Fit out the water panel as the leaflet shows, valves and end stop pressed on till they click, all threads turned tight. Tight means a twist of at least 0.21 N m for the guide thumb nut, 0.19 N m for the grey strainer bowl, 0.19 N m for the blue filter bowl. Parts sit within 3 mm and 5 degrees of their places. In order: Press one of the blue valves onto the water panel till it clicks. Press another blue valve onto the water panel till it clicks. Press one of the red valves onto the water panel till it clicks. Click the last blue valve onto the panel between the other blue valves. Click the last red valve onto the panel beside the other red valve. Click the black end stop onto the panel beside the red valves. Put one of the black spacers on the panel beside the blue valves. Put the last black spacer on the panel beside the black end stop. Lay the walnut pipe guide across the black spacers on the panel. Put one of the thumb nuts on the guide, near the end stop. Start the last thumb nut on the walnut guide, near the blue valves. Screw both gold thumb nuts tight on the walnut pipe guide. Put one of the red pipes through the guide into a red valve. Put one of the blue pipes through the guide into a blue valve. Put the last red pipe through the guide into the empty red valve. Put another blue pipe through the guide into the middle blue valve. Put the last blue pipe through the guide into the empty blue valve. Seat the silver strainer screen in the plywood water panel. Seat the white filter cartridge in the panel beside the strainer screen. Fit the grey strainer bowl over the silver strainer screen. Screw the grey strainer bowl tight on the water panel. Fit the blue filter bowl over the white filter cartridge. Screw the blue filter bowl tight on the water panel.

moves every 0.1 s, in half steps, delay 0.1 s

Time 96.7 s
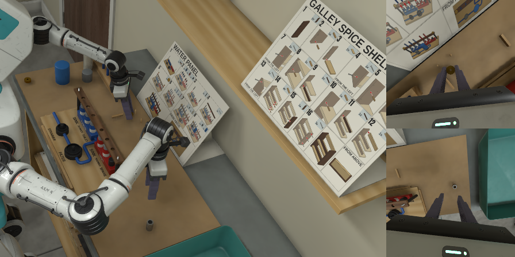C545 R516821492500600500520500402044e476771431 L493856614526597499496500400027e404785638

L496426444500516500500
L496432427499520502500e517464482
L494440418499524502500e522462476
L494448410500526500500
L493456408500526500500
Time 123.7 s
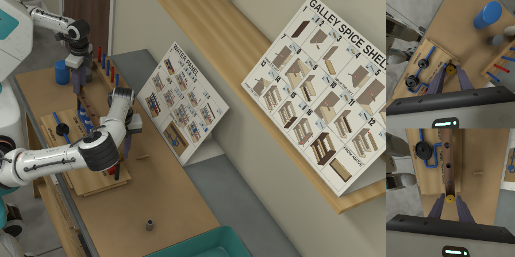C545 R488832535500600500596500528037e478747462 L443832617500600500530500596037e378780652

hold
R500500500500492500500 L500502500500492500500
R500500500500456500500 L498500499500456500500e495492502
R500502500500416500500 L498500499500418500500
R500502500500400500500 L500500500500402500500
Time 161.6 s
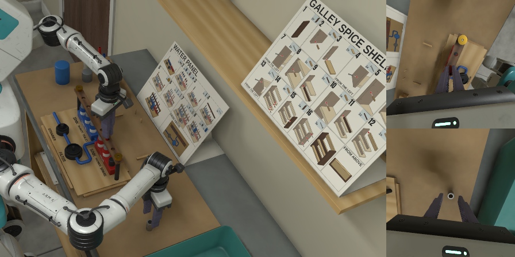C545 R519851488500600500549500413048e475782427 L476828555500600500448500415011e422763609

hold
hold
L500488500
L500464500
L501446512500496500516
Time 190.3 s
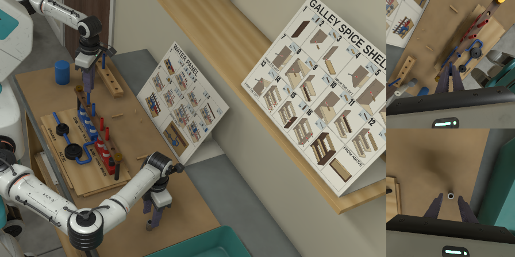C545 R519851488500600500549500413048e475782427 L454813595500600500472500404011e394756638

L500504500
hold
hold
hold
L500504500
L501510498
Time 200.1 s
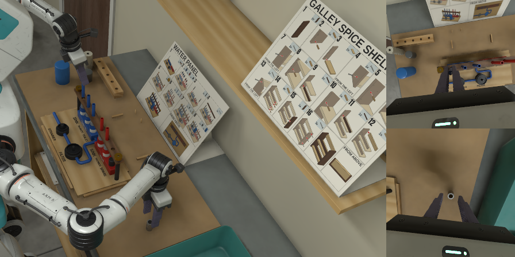C545 R519851488500600500549500413048e475782427 L449814607523597512548500412011e376756647

L504508502
L502512501
L500512500
L500512500
L500512500
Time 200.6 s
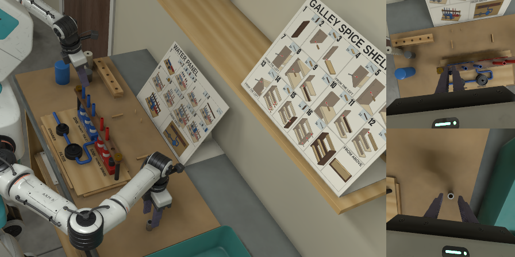C545 R519851488500600500549500413048e475782427 L450817607523597512548500412011e377757647

hold
hold
hold
L500520500
L500538500
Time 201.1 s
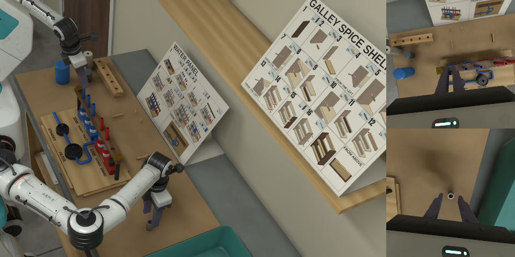C545 R519851488500600500549500413048e475782427 L450818607523597512548500412011e377758647

L500544500e503512504
L500540500e501508503
L500524500
hold
hold
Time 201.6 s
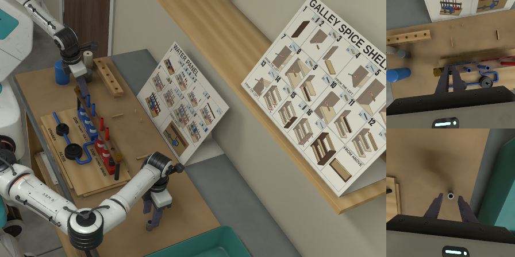C545 R519851488500600500549500413048e475782427 L450828607523597512548500412011e378761648

R501518498
R501534498
R501540498
R500534500
R498520499
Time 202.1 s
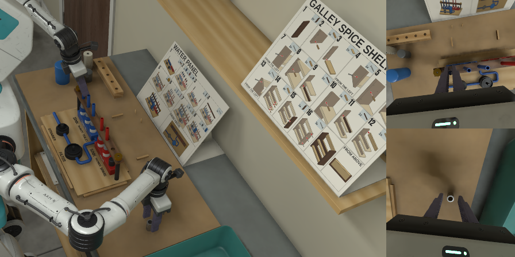C545 R519858488500600500549500413048e475783427 L450828607523597512548500412011e378761648

hold
hold
R500500500500500500460 L500500500500500500511
R500500500500500500460
R500500500500500500460
hold
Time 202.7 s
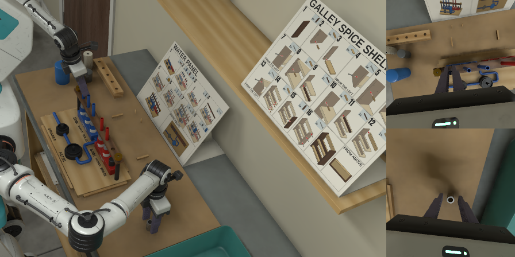C545 R519859487500600500549500413048e475784427 L450828607523597512548500412012e378761648

hold
R500500500500500500466
hold
hold
R500496500 L500496500
R499476502 L500476500
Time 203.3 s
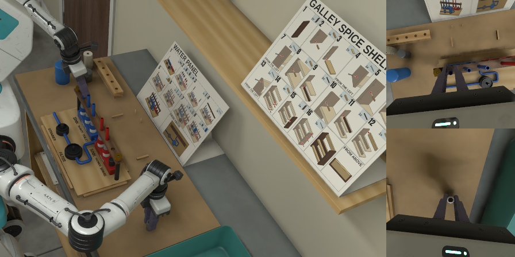C545 R519859487500600500549500413021e475784427 L450828607523597512548500412022e378761648

R498452504 L500452504500500500540
R489432512e502472505 L497440526499500502540
R477420526e504472509 L494444549497500505540
R465418540e510474519 L492464578496500507540
R455426551 L491484597496500507537
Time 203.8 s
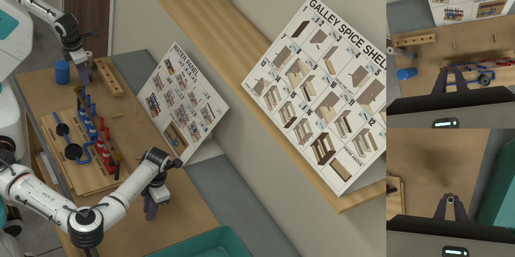C545 R516843492501600500548500413021e476778429 L449815615520597511548500412038e371759649

R445434559 L488500607495500509500
R439444567499500502500 L490506608497500510500
R437452571 L491512606498500508500e480514507
R436460572 L491516606498500508500e486512506
R433466573 L488518607498500508500e495514504
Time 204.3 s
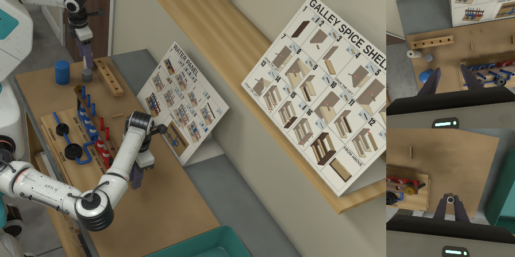C545 R501828507501600499548499412021e480772437 L446815641513599506547499412064e365763652

R433472575e516468559 L489524605498498508500e505514503
R432478577 L490528604498498508500e512512502
R430482576 L491534602498500508500e521512500
R431484579 L493542598498500508500
R431488579 L494548592499500506500
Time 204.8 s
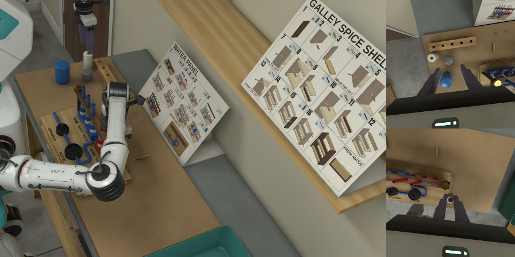C545 R482820528501600499548499412021e484763455 L443822670505600502548499412064e367767653

R431492579 L494556579500500504500
R431498579e495478586 L495560561500500504500
R429502578e489478587 L498556538
R431504579e485484587 L501548519
R431510579 L501528507
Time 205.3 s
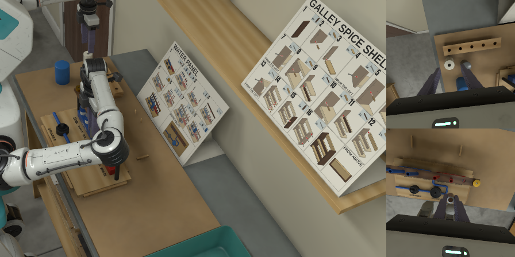C545 R463818550500600499548499413021e483757479 L441837689500600499548499412064e376774652

R430516576
R432520577
R433526575
R436538572
R442548566e461512572
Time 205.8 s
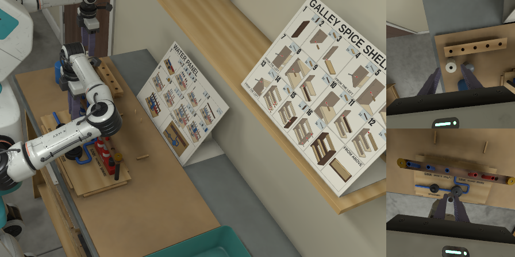C545 R441824574500600499548499412021e474758510 L441841690500600500548500412064e376775652

R454554552e469520558
R466556538503500499500e479526543
R481554524
R492546511
R496534503
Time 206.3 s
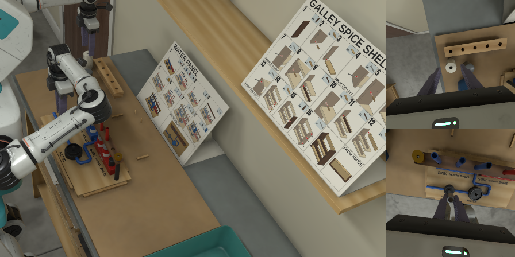C545 R432838585500600499548499412021e468763520 L441841690500600500548500412064e376775652

R499522502
R500514500
R500508500
hold
hold
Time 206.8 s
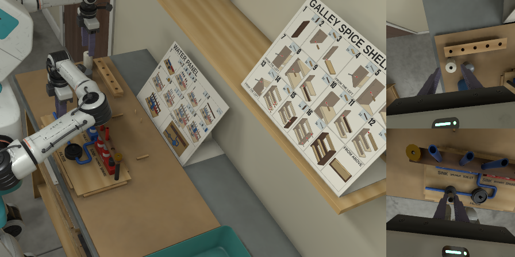C545 R431844586500600500548500412021e468766521 L441841690500600500548500412064e376775652

hold
R504504502
R505510503
R504518502
R502524501
R500528500
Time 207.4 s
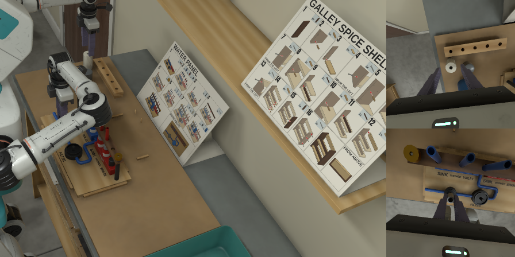C545 R432846586500600500548500412021e468767522 L441841690500600500548500412064e376775652

R500526500
R500516500
hold
hold
hold
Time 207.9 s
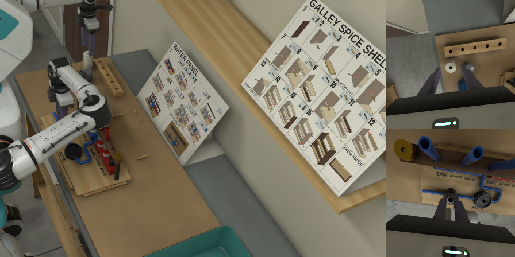C545 R432851586500600500548500412021e469770522 L441840690500600500548500412064e376775652

L502520501
L503540499
L501546498
L500542500
L500542500
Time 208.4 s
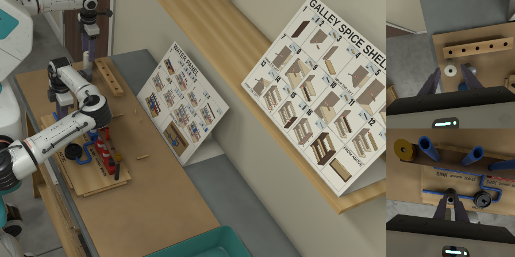C545 R432851586500600500548500412021e469770522 L441848690500600500548500412064e376778652

L500538500
L500524500
hold
hold
R501504498500500500511 L500500500500500500460
L500500500499500502460
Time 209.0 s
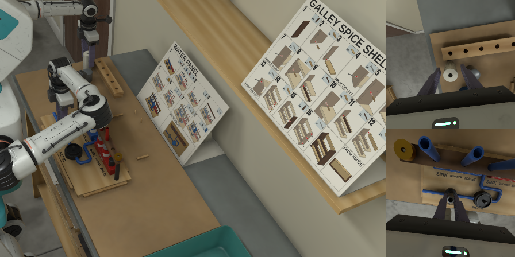C545 R432851586500600500548500412021e469770522 L441855690500600500548500412064e376781653

L500500500499500502460
R500502500 L502500501500500500500
L500500500500500500460
L500500500500500500461
R500494500 L500496500
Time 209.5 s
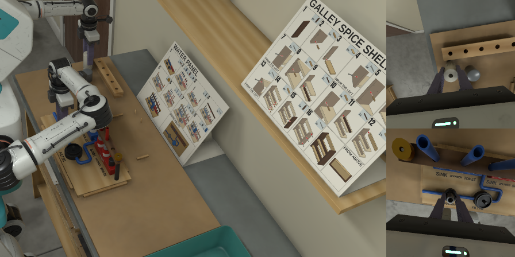C545 R432851586500600500548500412032e469770522 L441855690500600500548500412035e377781653

R500476500 L501476498
R502454496 L500454491e489476499
R517438482500502500500 L501434473e482464499
R534432462500504500500 L501424455
R550440445500506500500 L503424440
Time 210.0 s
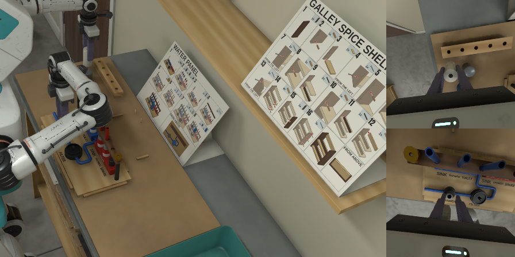C545 R434840583500600500547500412032e471763516 L442844686500600500548500412035e373775653

R561454433497506501500 L502428428
R567462427497506501500e537478413 L501432421
R568468423500508500500 L502438415
R569474421498508499500 L503442411e494470494
R569478421497506501500 L504446409e499470493
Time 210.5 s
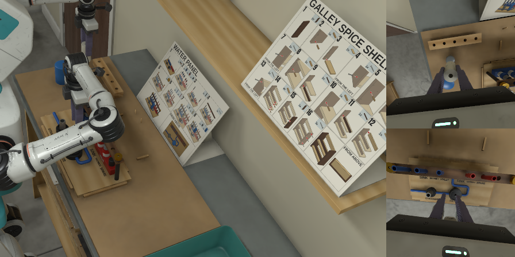C545 R450829566500600501542501409032e480759497 L442826667500600501548500412035e369769653

R570480424497506501500 L504450407e505472491
R571482422498508499500 L504454404
R569484421498508499500 L504458404
R571486422498508499500 L505460403
R571486422498506499500 L504464400
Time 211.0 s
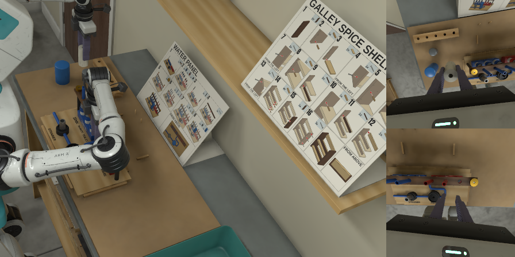C545 R469823544500600500536500407032e485760470 L443812641500600501548500412035e370761650

R571488422498506499500e491508420 L504466400e526470482
R571488422498508499500e486508424 L504472400e527468478
R570490420498508499500e483514430 L503476397e531470476
R571492422500508500500e482516436 L504482395e537472472
R571494422500508500500 L504486395e541472470
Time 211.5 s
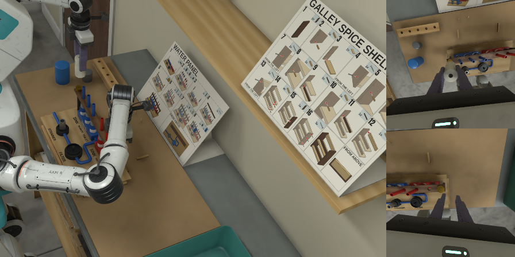C545 R489820522500600500529500404032e482764448 L444804613500600500548500412035e378753645

R571496422498506499500 L504494395e543474466
R568496423498506499500 L503504397e544478465
R563498429498508499500 L505514398e546482461
R555502439498506499500 L504524400
R547506450499504497500 L504540407
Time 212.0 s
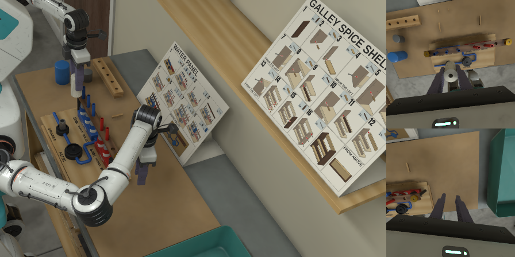C545 R508819501499600500523501403032e477768435 L445804584500600500548501412035e391746634

R533508463499504497500 L502556415
R518506480 L501572430
L502582446e540518476
L503582465e532520483
L501578480
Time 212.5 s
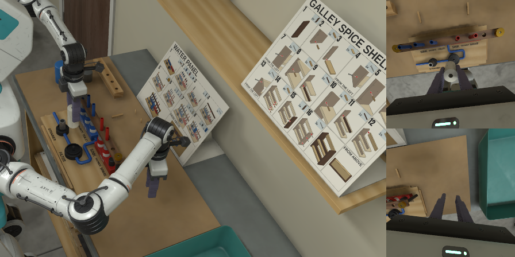C545 R516820492500600500520500402032e476770431 L446820563499600500548501412035e404748625

L501566489
L500552496
L499534497
L500522500
L500512500
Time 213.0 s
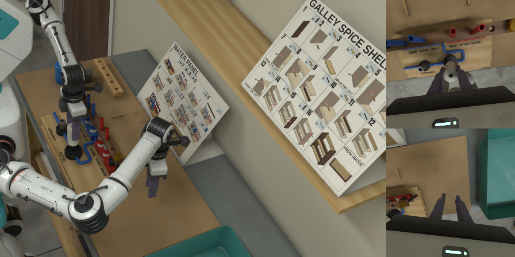C545 R516820492501600500520500402032e476770431 L446837559500600500548500412035e409754623

L500508500
hold
hold
hold
L501504503
L503510504
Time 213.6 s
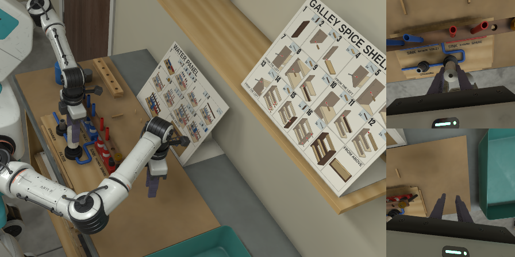C545 R516820492501600500520500402032e476770431 L446839559500600500548500412035e410755624

L502518501
L500524500
L500528500
L500526500
L500516500
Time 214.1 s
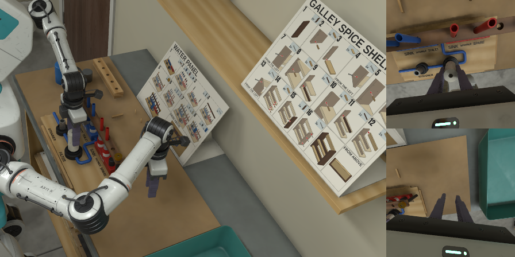C545 R516820492501600500520500402032e476770431 L446844560500600500548500412035e411758624

hold
hold
L500500500500500500513
hold
hold
hold
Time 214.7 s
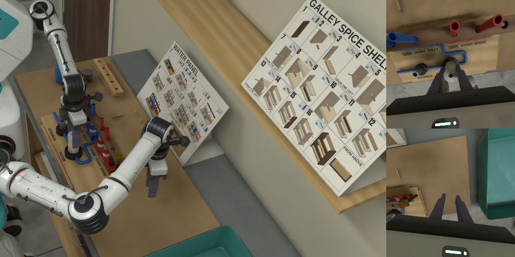C545 R516820492501600500520500402032e476770431 L446846560500600500548500412043e412759624

L500488500
L500464500e490476497
L501438503501500498522
R500500500 L502418505
L500410521
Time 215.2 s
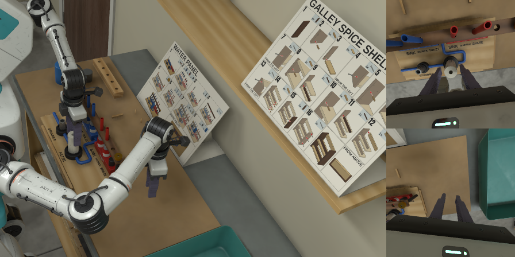C545 R516820492501600500520500402032e476770431 L446839560500600500548500412069e409755624

L499414545
L497426569
L498442585e443490542
L497458594e443498542
L496468600e445508543
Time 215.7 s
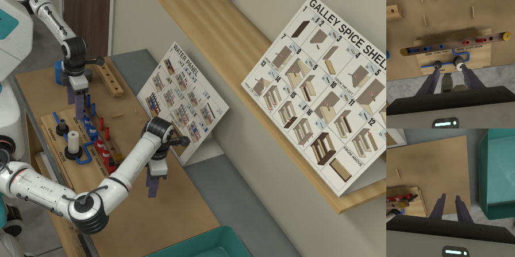C545 R516820492501600500520500402032e476770431 L446817574501600500548499412070e397749632

L497476603e449514541
L498484606e451518537
L498494606e453520532
L498500606e458520527
L497502607502500501500e462522525
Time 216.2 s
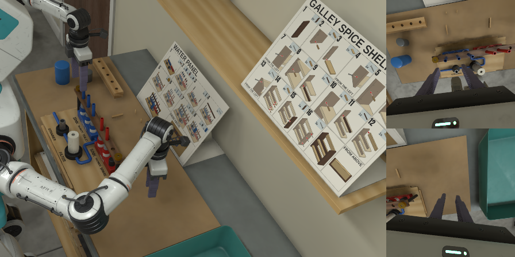C545 R516820492501600500520500402032e476770431 L445811603500600499548499412070e382753643

L497508607e465524522
L498514606e470524518
L497520603e474522515
L498526601e479522514
L498532601e484522512
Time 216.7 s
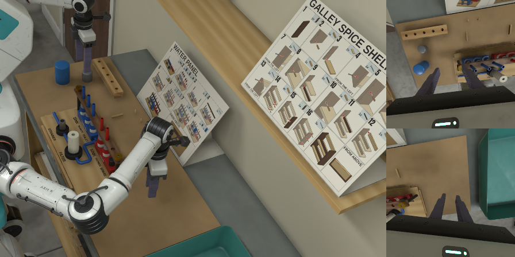C545 R516820492501600500520500402032e476770431 L444815635500600499548499412070e371761650

L499538599
L499548595
L498558588
L499568579
L498572563
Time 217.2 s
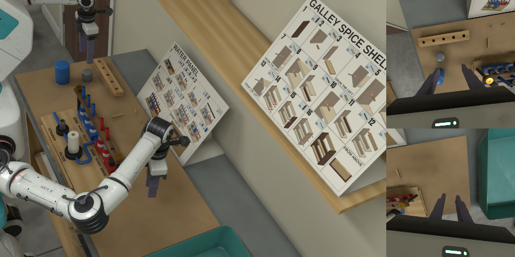C545 R516820492501600500520500402032e476770431 L444826659500600499548500412070e370767652

L500572543e503520504
L502566526
L502554513
L499542506
L499528502
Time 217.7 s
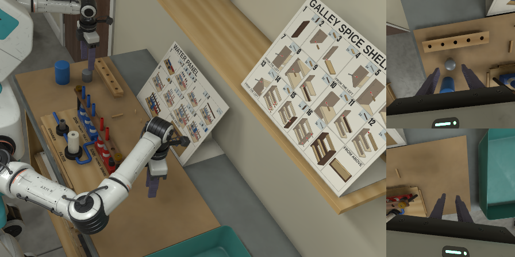C545 R516820492501600500520500402032e476770431 L443846670500600500548500412070e370775653

L502518501
L500510500
L500506500
hold
hold
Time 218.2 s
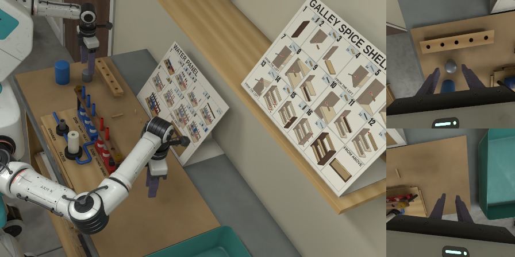C545 R516820492501600500520500402032e476770431 L443849671500600500548500412070e370776654

hold
L501516498
L501532498
L500538500
L500534500
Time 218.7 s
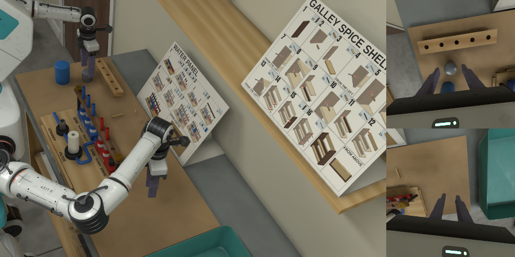C545 R516820492501600500520500402032e476770431 L443854671500600500548500412070e371778654

L500520500
hold
hold
L500498500500500500460
L500498500500500500460
L500500500500500500460
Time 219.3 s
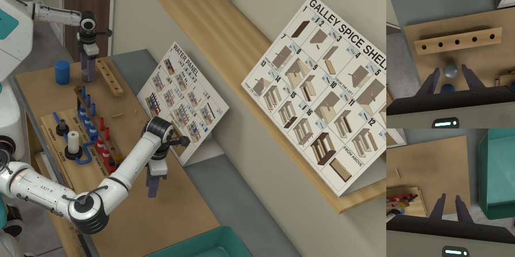C545 R516820492501600500520500402032e476770431 L443858671500600500548500412055e371779654

L500500500500500500460
L500500500500500500490
L500500500500500500490
L500496500500500500490
L499476497500498500500
L500452491500496500500
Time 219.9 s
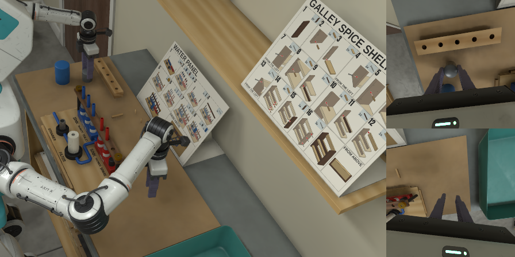C545 R516820493501600500520500402032e476770431 L443857670500600500548500412043e371779654

L495432475500492500500e489468499
L494420456500486500500
L490420438499478502500
L490426426499474502500
L490432417497470501500
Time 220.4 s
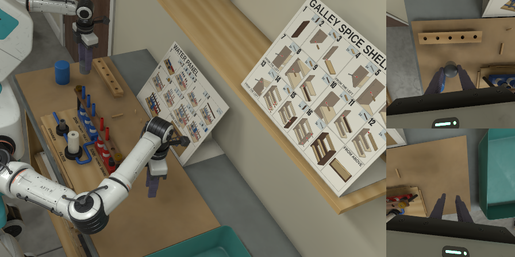C545 R516820492501600500520500402032e476770431 L442837659500600501560501420043e367772654

L486438411497468501500
L487444407499468502500e498468492
L487450402497466501500e503466490
L488456400497464501500e510468490
L487462398497464501500e516470488
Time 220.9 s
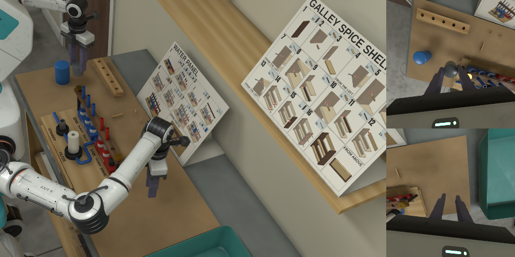C545 R516820492500600500520500402032e476770431 L438821634500600501582500442043e365764652

L486470395497464501500e519468485
L486478395497464501500
L486488395497464501500
L486502395497464501500
L489524399497464501500
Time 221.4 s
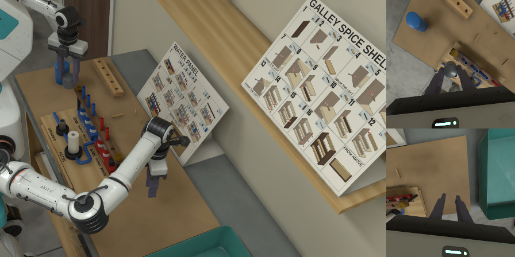C545 R516820492501600500520500402032e476770431 L434815606500600501597500474043e371755648

L488544407497468501500e543480475
L491560432497476501500
L495566454498486499500
L497564476498492499500
L498552490
